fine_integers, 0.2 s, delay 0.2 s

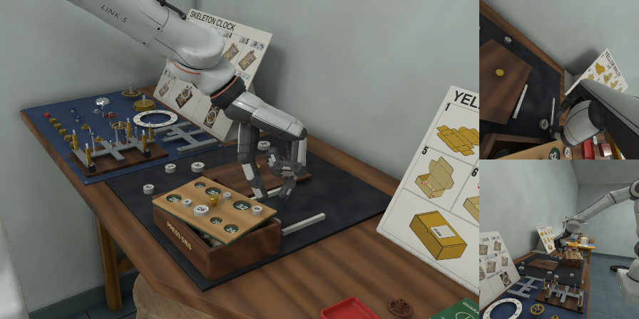R 632 -86 84, -8 -24 -97, 96 -28 -1, 8, tips 21 45 177, 22 87 178, 9 62 105, -14 57 94, -30 55 84. Base. Camera 178 -754 555, 44 78 -45, 87 -49 1
63151,-8607,8449,23798,17906,-3138,810,2084,4510,17660,2236,8727,17775,878,6173,10531,-1413,5703,9381,-3008,5540,8436,0,0,0

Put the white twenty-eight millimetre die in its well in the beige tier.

63580,-8755,6366,25199,15057,-4306,838,2095,4509,17659,2216,8717,17769,873,6192,10505,-1426,5753,9366,-3037,5621,8370,-20,-13,0
